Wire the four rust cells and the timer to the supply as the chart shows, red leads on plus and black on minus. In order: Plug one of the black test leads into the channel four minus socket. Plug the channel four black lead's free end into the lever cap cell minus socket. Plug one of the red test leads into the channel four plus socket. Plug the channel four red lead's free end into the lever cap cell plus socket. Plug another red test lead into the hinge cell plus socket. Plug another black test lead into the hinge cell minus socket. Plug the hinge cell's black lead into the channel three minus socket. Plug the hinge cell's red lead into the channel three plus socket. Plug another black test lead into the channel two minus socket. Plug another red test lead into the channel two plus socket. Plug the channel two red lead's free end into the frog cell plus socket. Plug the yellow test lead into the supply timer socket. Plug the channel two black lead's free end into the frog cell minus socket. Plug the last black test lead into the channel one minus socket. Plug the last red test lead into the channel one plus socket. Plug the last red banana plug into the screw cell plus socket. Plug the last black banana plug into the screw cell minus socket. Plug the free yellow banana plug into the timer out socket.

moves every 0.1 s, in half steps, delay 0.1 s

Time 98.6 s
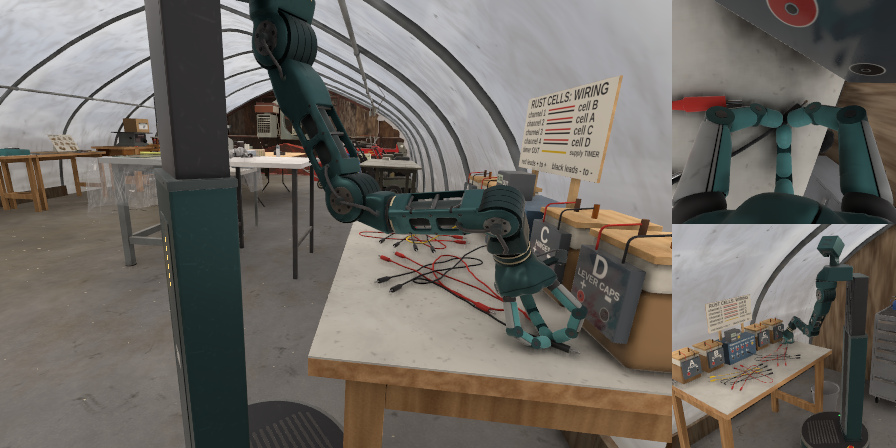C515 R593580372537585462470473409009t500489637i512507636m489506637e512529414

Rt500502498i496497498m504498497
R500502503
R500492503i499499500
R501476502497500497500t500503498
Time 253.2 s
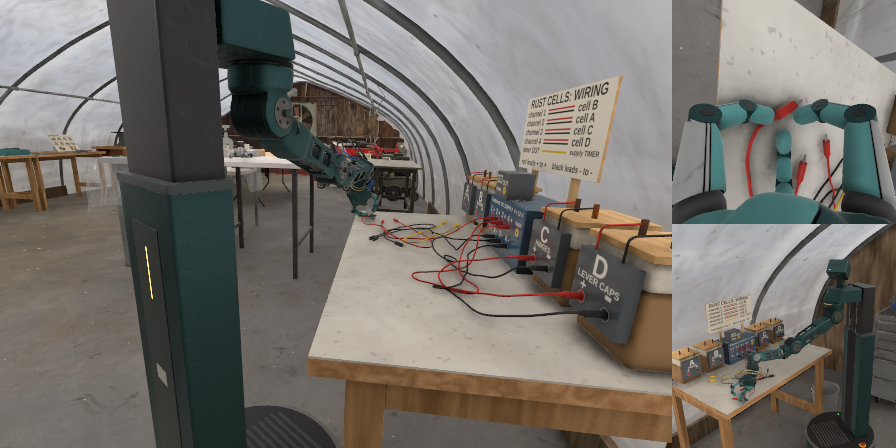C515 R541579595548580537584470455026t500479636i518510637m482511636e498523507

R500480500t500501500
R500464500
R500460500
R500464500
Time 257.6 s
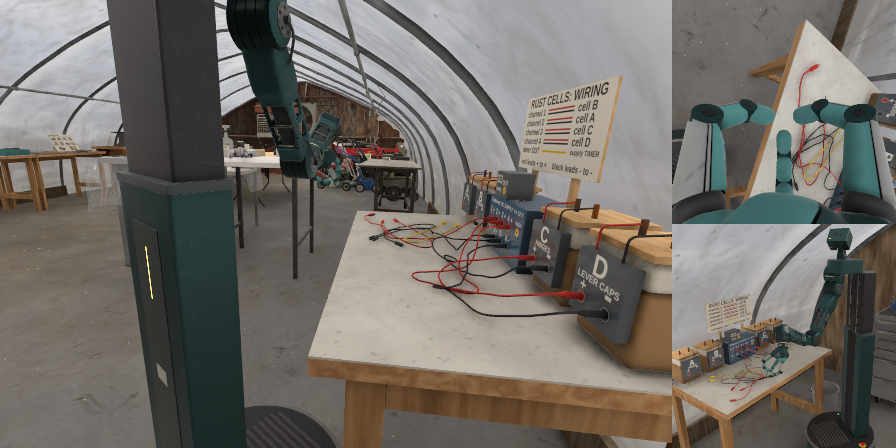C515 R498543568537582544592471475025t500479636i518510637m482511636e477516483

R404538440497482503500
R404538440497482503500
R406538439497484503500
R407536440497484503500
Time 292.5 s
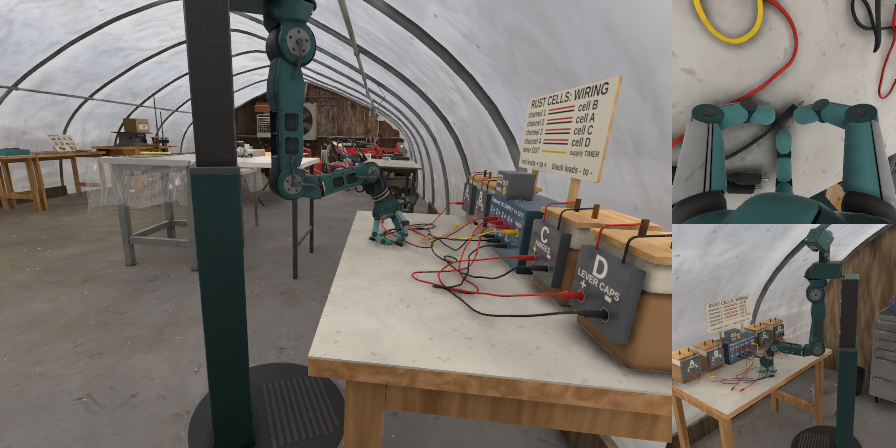C515 R552580502527585455448474419025t500480636i518511636m483510636e469531483

hold
Rt500504500i496498500
Rt500504500i496498500m504498501
Rt500504500i496498500
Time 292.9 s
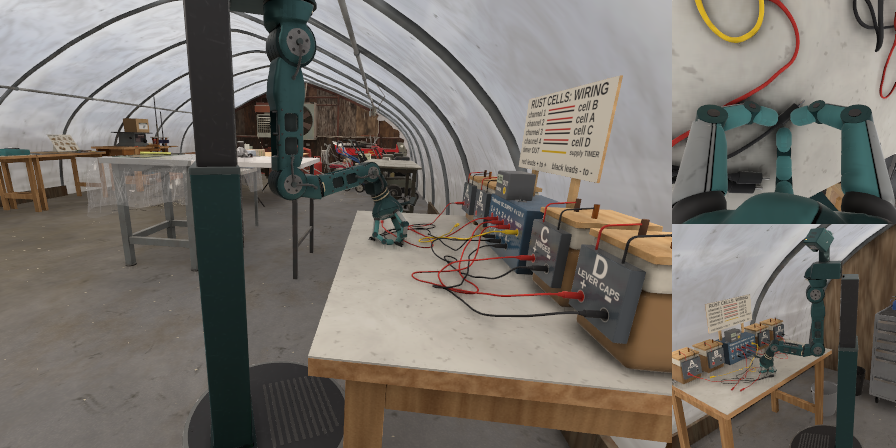C515 R552580502527585455448474419017t500484636i515509636m486508636e469531483

Rt500504500i496498500m503498501
Rt500499500i500500501m504498500
R502506499i501500500m504498500
Rt500502499i498499499m502499498
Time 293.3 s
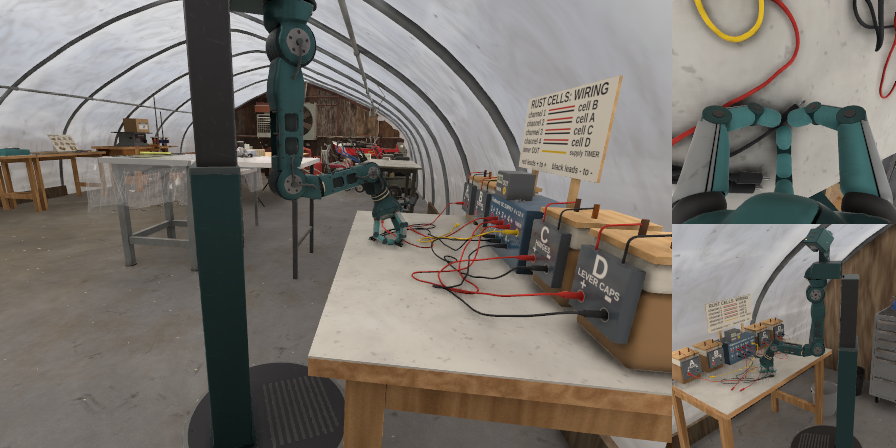C515 R552580502527585455448473419010t500487637i512507636m489507637e469531483

R502504499t500504498i495497497m504498496
R502496499
R502484499499500498500
R500466500493500495500t500504498i498499500m504497498
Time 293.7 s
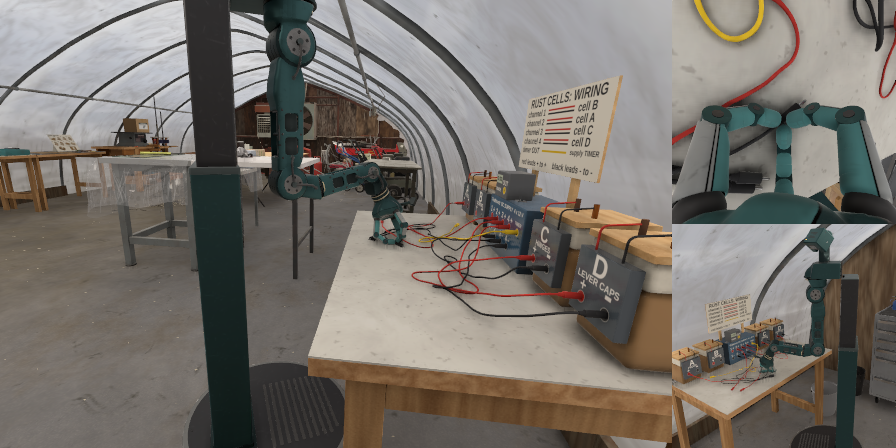C515 R552580502527585455448473419007t500487636i510506635m490506636e469531483

R498456501489500493500m505497497
R498458501489500493500t500505497i499499500m506496496
R500466500489500493500t500505497i496498498
R500482500t500506497i495497497m507496495
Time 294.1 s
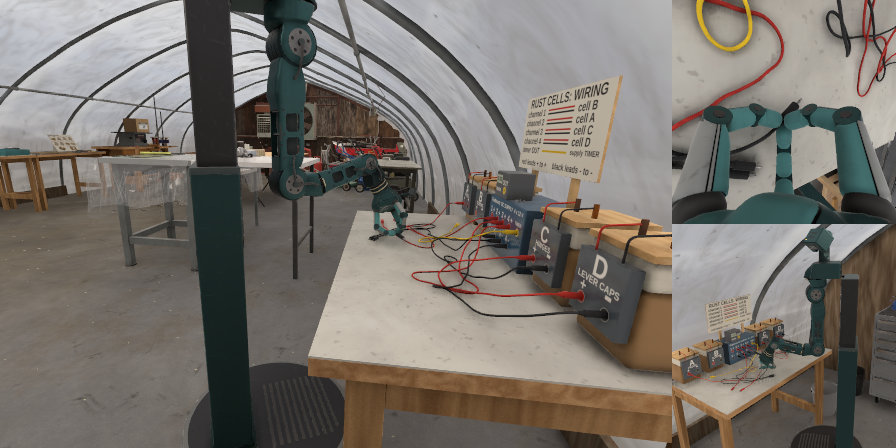C515 R552571502530581450447471421005t500488636i508505635m490506636e470531483

R501494502
hold
Rm508495495
R500498500
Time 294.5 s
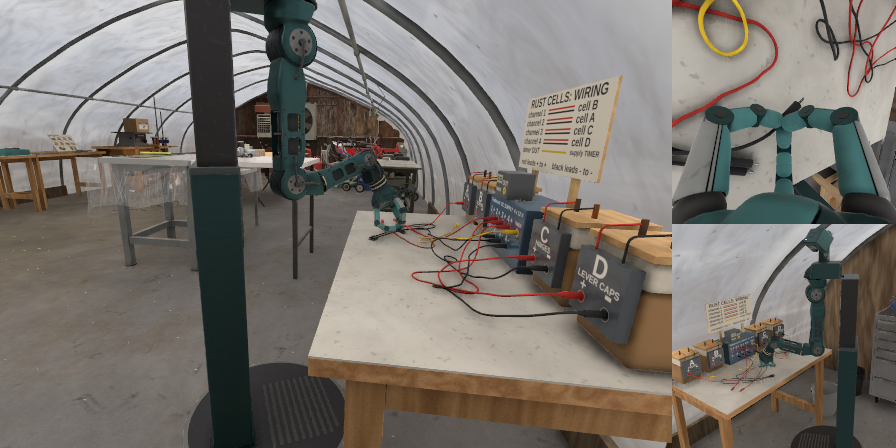C515 R552569502532579447446469422002t500489636i506503633m490506636e470531483

R505488512500498500500
R511478528498494501500
R521476556496484501500
R532480581493474501500
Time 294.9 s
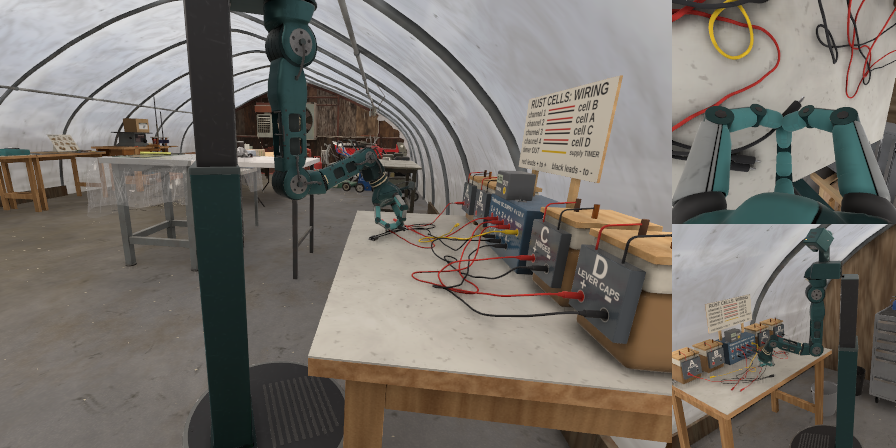C515 R553566505533579448448469421002t500489636i506503633m491505637e473531484

R536484595493466501500t500506496i496498498
R537486599492460499500t500507495i495497497m509495493
R537488599490456501500t500508495i494497496m511494492
R537488599489454499500
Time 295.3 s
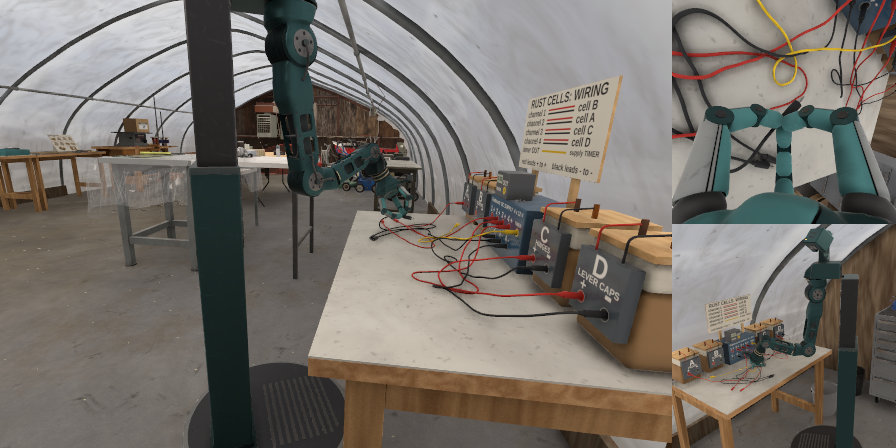C515 R561563525545575452469463412002t500489636i506503633m491505637e483530494

R537488599490452498500t500508494
R537488599492452497500i494496496
R538488597492456497500
R536488595492460497500
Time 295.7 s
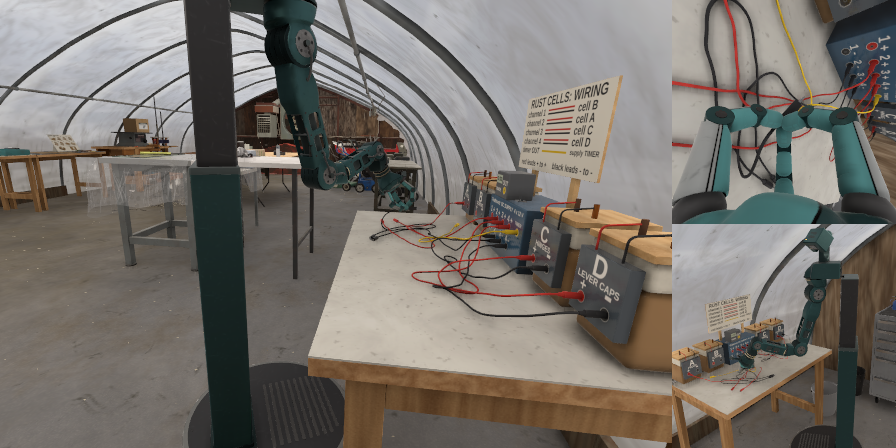C515 R570560547561571465500455410002t500490637i505503633m491505637e491526505

R531490586495466497500
R525492573497474497500
R520494554499484498500
R514494538499490498500
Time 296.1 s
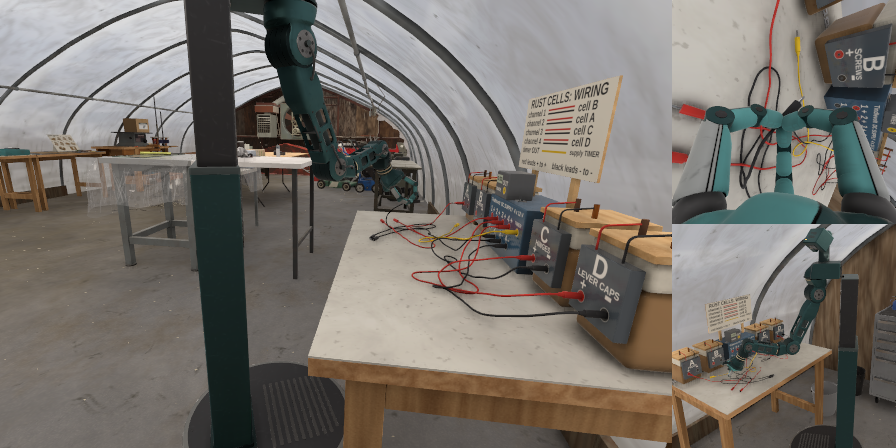C515 R577558567570568478521450416002t500490637i505503633m491505637e498521515

R507496520t500508495i495497497m510494492
Rt500506496i497498498m508495494
hold
Ri496498498
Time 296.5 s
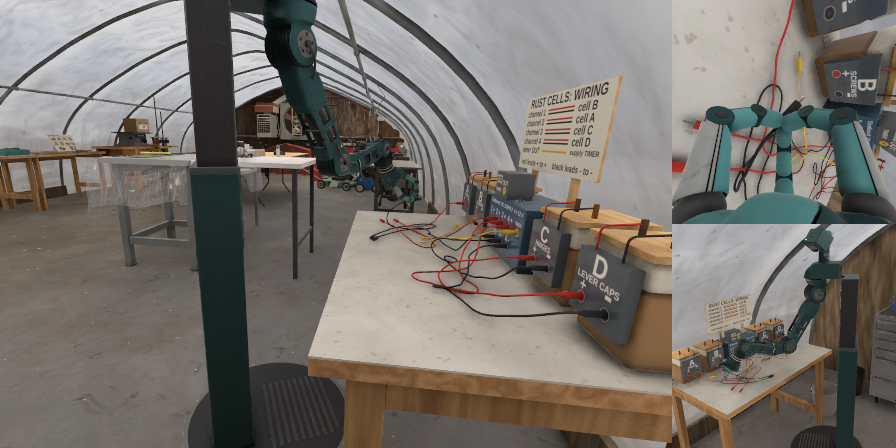C515 R579557572572567480524449417002t500490637i505503633m491505637e500519518

hold
B503500500
B514500500
B529500500
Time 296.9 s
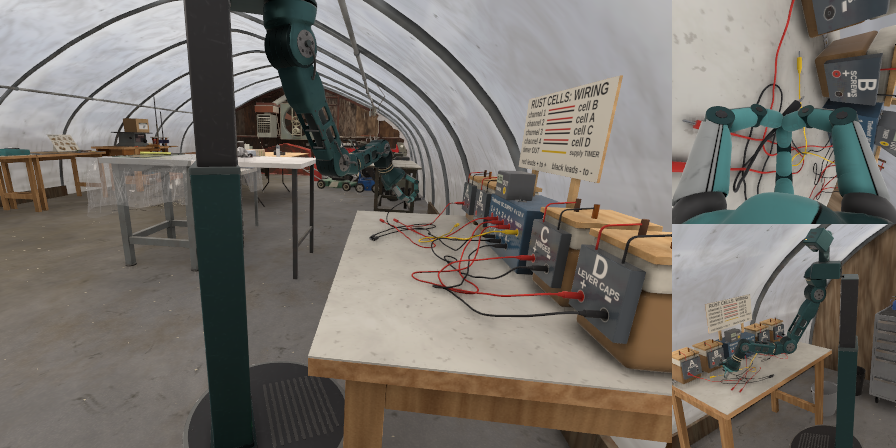C515 R579557572572567481524450417002t500490637i505503633m491505637e501519518

B543500500
B551500500
B553500500
B549500500
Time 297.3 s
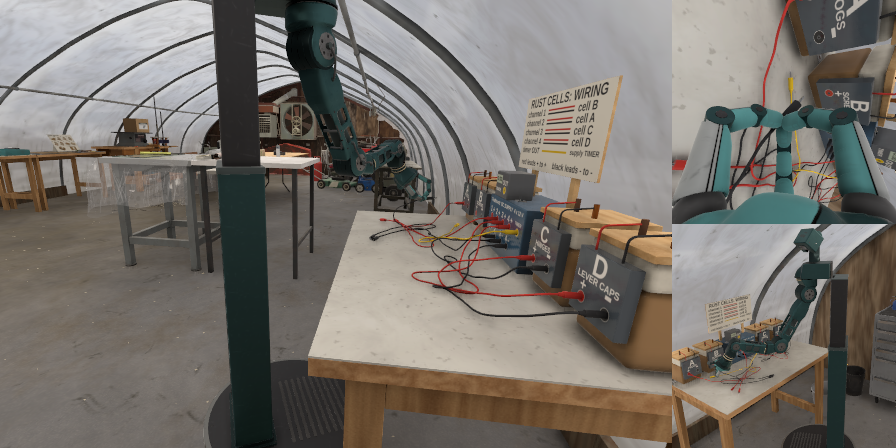C515 R596557577572567481524450417002t500490637i505503633m491505637e517519524

B539500500
B525500500
hold
hold
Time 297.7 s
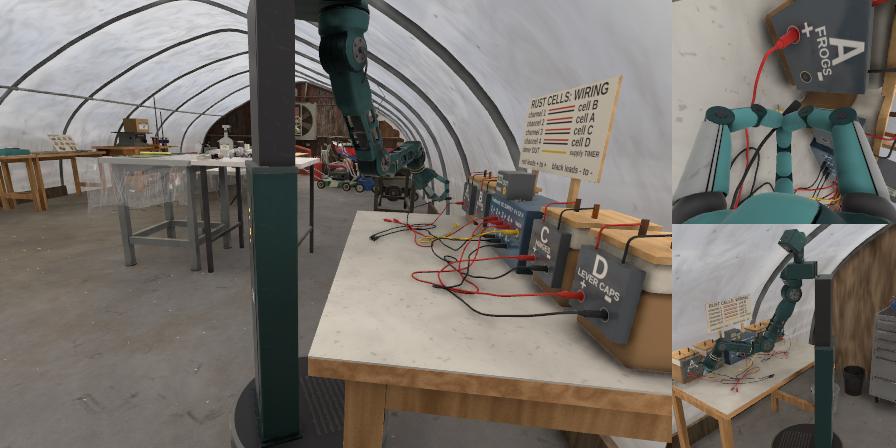C515 R613557583571567480525450417002t500490637i505503633m491505637e534519529

hold
hold
hold
hold
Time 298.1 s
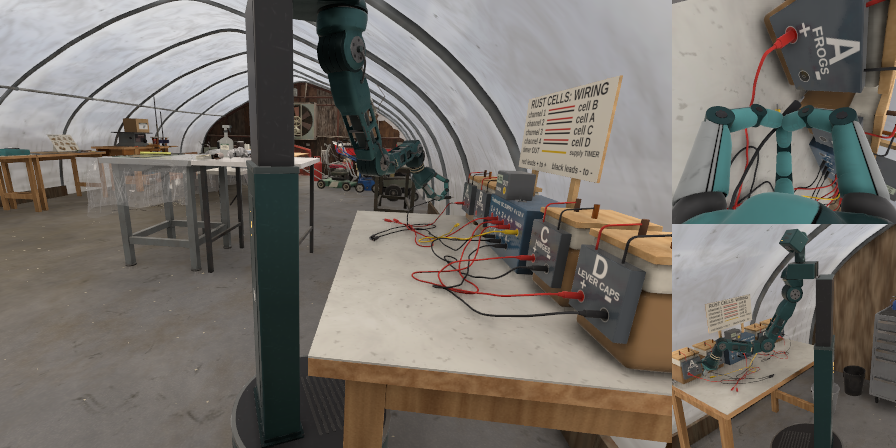C515 R612556583572567480524450417002t500490637i505503633m491505637e533519529

hold
hold
R499500498
R509514498
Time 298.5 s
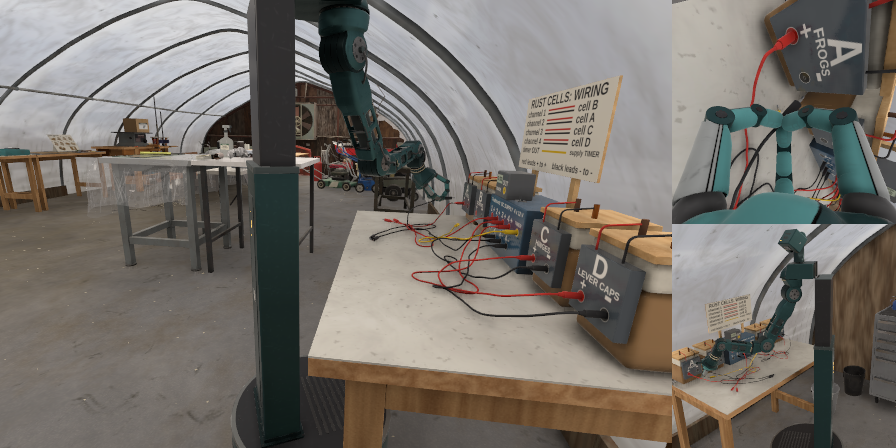C515 R612557583572567480524450417002t500490637i505503633m491505637e534519529

R521530497
R533530496
R539524493
R530512495502498499500t500507495m509495493
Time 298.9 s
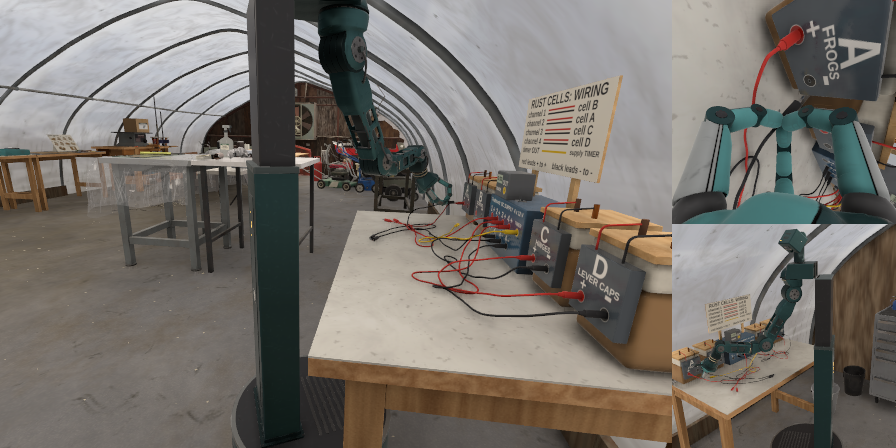C515 R616562582572567480524450417002t500490637i505503634m491505637e536518530

R519502497m509495494
R510498499
hold
hold
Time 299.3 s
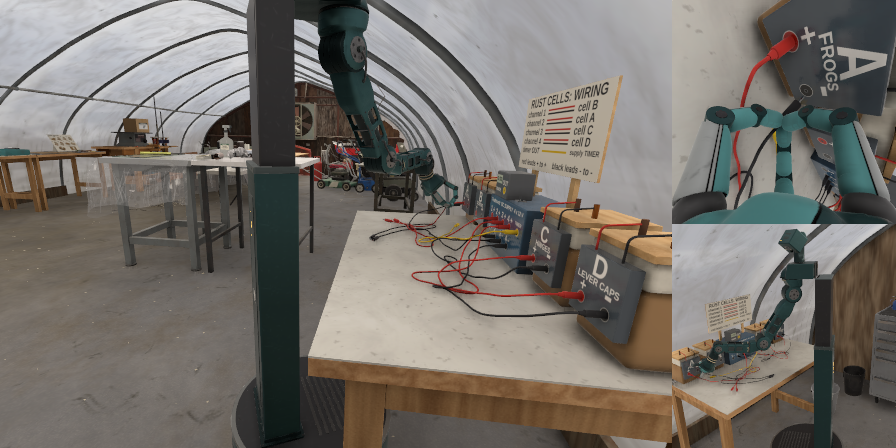C515 R621563582572567481525450417002t500490637i505503634m491505637e539516530

hold
hold
hold
hold
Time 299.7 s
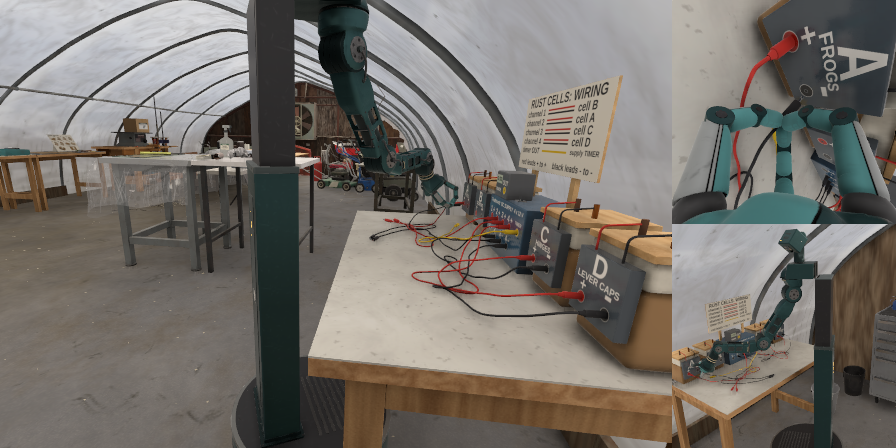C515 R621563582572567481525450417002t500490637i505503634m491505637e539516530

R504502499500502503500
R510504499500506506500
R512502498501506507500
R512502498502504506500
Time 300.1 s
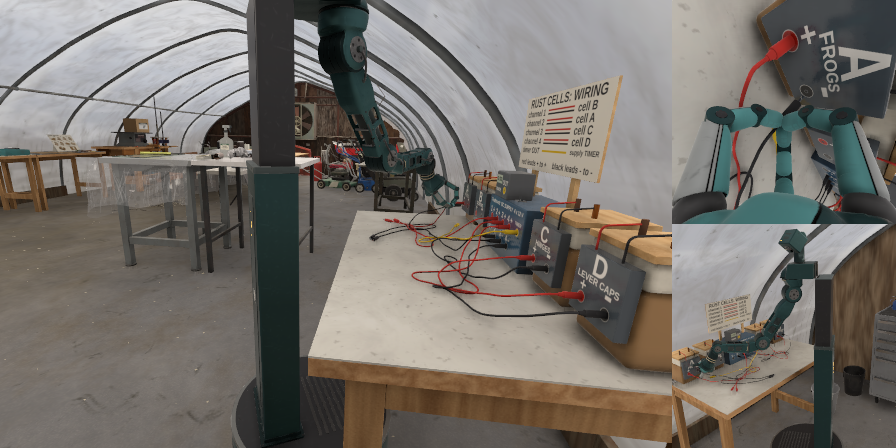C515 R622564581570568480524450417002t500490637i505503634m491505637e540515531

R512502498
R510500499
R513498500
R513498500
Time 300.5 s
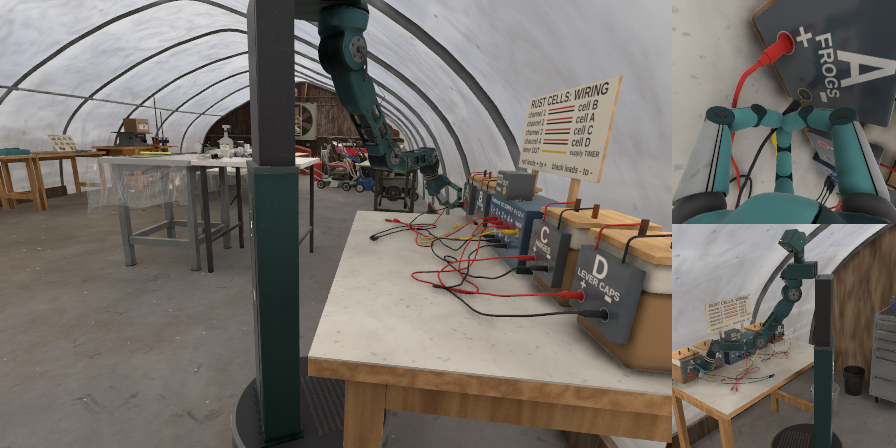C515 R625564581568570479524452416002t500490637i505503634m491505637e543513532

R513498500
R516498500m509495493
R519498497t500508495i495497497m510494492
R520498496t500509494i494496496m511493491
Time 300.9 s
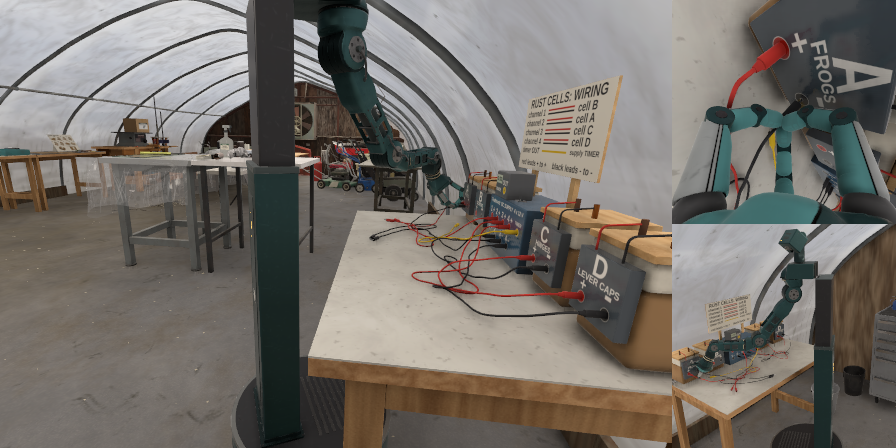C515 R627564581568570479524452416002t500490637i505503634m491505637e544512533

R521498497m512493491
R526498496i494496496
R529498497
R532498494
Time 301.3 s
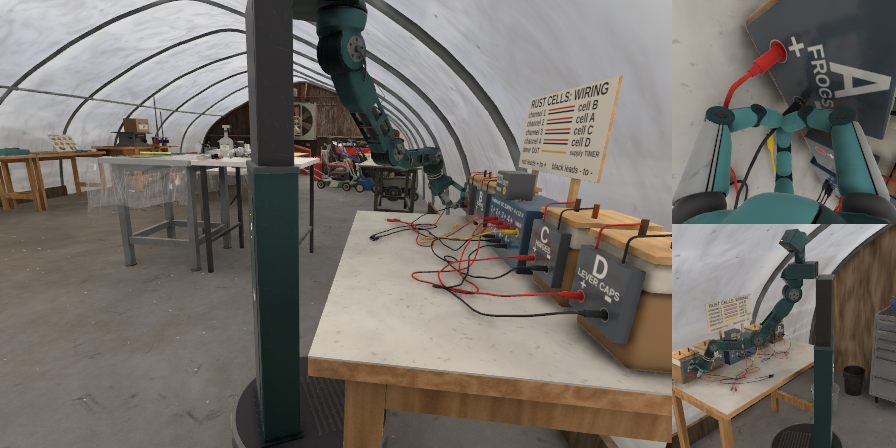C515 R628564581568571479524452416001t500490637i505503633m491505637e546511533

R527500495
R525498495
R517498496
R509498498
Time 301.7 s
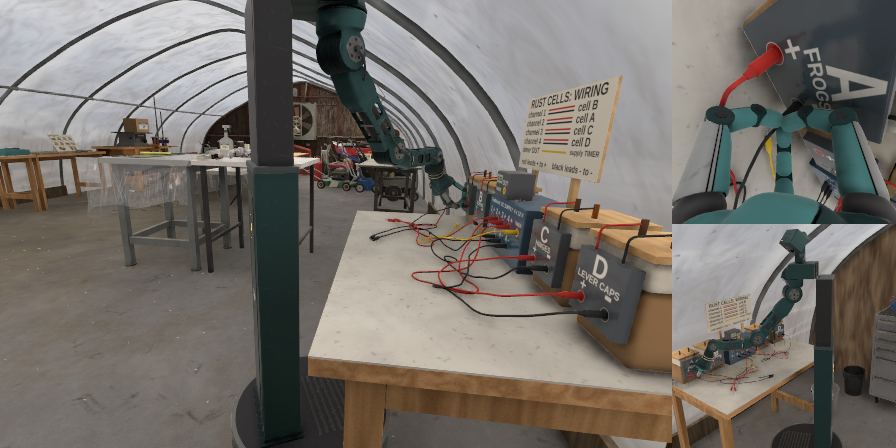C515 R629564581567571479524452416002t500490637i505503633m490506637e547510533

R502500499
R493500501
R492500499
Rt500508494i495497496m511494491
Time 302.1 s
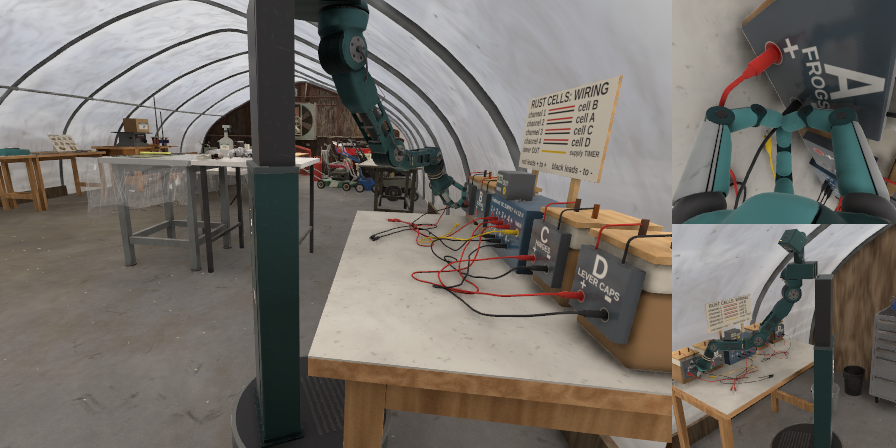C515 R629564581568570479524452416001t500490637i505503634m491505638e545511533

R496500501t500509493i493496495m512493490
Rt500510493
Rt500509493
R494500502t500505495i498499497m507496493
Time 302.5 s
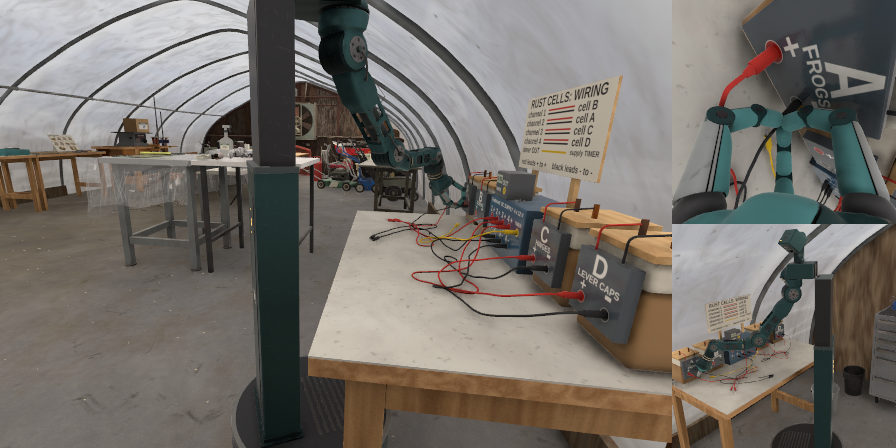C515 R628564581568570479523452416001t500490637i505503634m491505638e545511533

Rt500496499i506504501m498501497
R494500502t500490500i512507502m492505498
R497500500t500488501i512507503m490506499
Rt500492500m492505501
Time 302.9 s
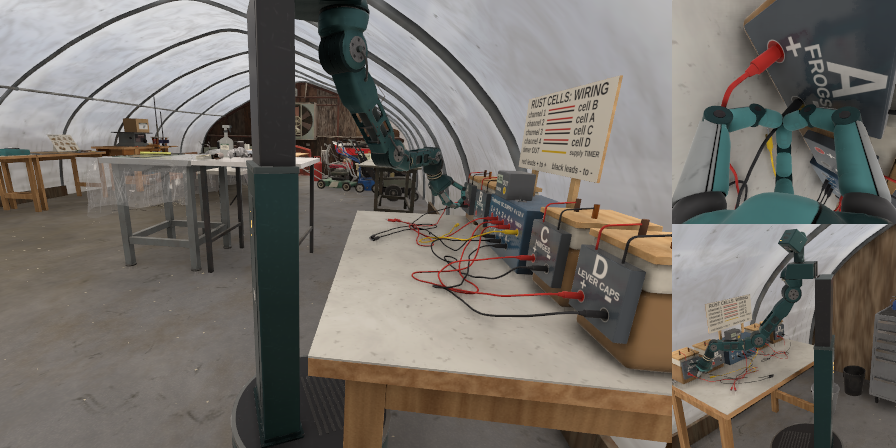C515 R628564581568570479524452416008t500487636i509505634m490506635e545512533

Rm496502501
R500500500t500500499
R497496500
R485480505
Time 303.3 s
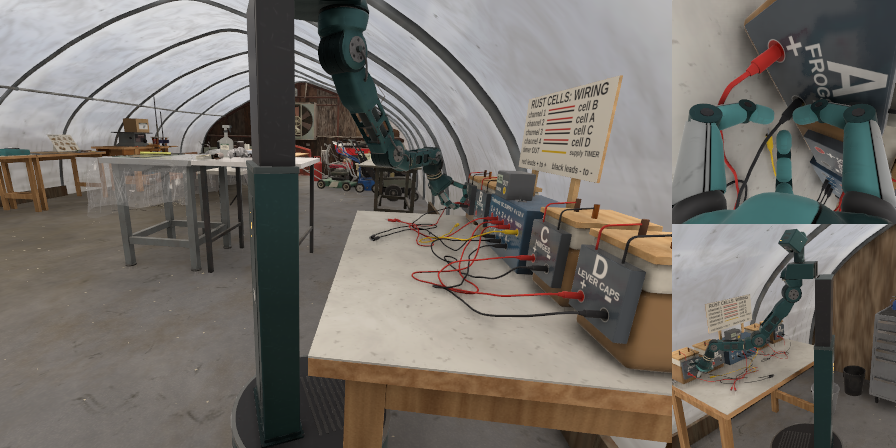C515 R628564581568570479524452416025t500479636i518510637m482510636e545512533

R472464511500496500500
R454460505500476503500
R439464497501456504500
R436478486500444506500
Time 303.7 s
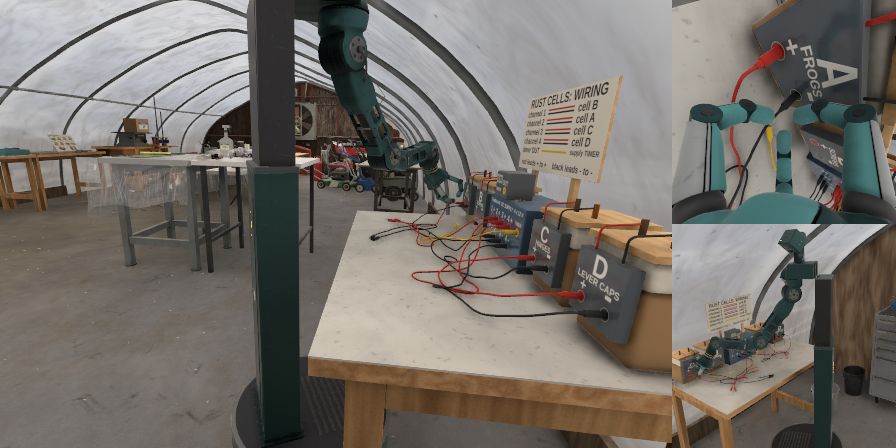C515 R622558582569571485531452418025t500479636i518510637m482511636e541515530

R439492478500438506500
R444502474500434506500
R450504472498434507500
R457506468497434505500
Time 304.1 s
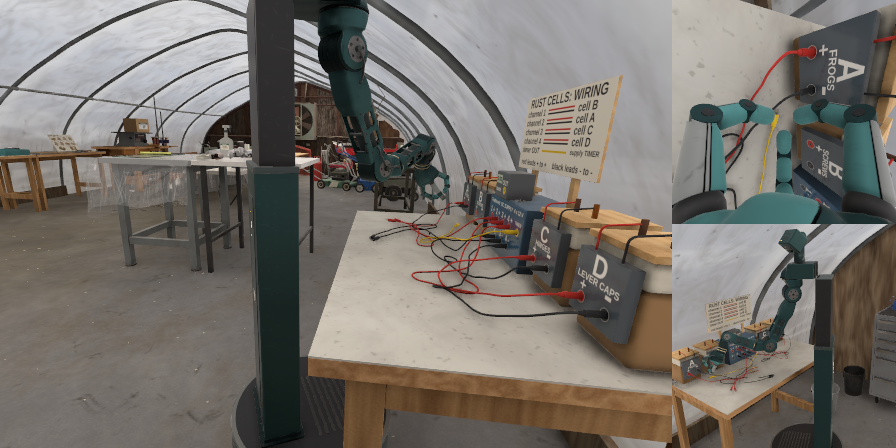C515 R608555579566573517566454440025t500479636i518510637m482511636e533523518

R460508466497436505500
R460508466498436501500
R462508464502438493500
R460508463506442482500
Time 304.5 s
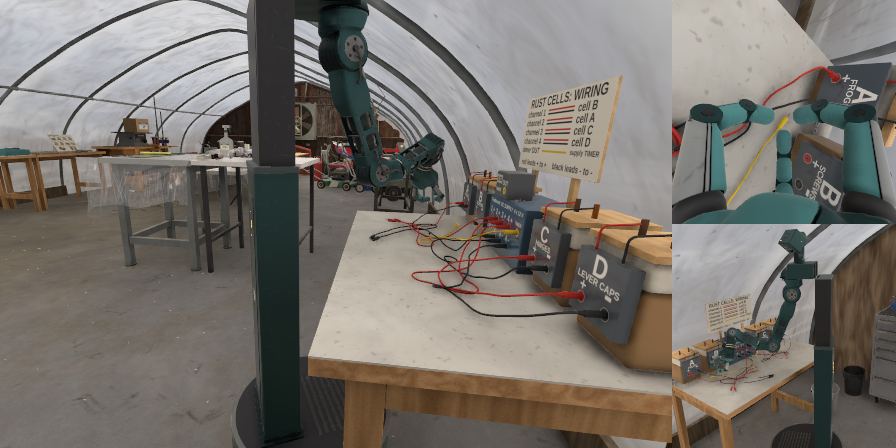C515 R598556573549575544587455480025t500479636i518510637m482511636e531525511

R459508461509446471500
R460506463504448465500
R464506467496448461500
R467508470490448461500
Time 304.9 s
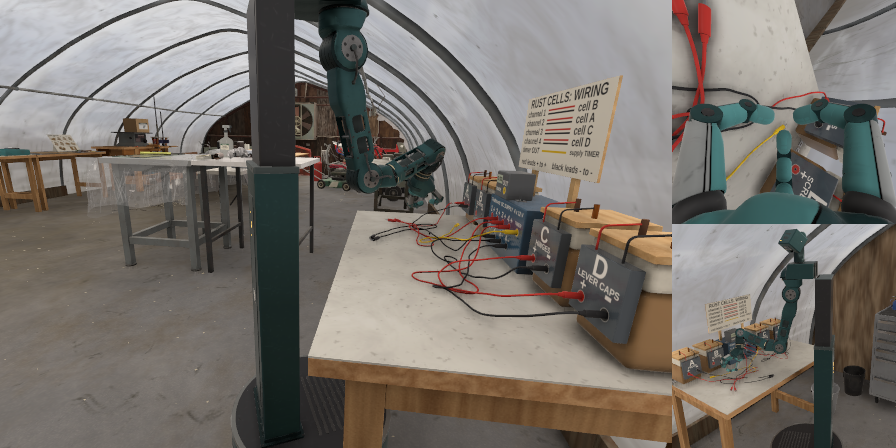C515 R589557565539564566578438514025t500479636i518510637m482511636e523529503

R469508473486450462500
R471506475480450464500
R472506476477448467500
R473508478474448470500
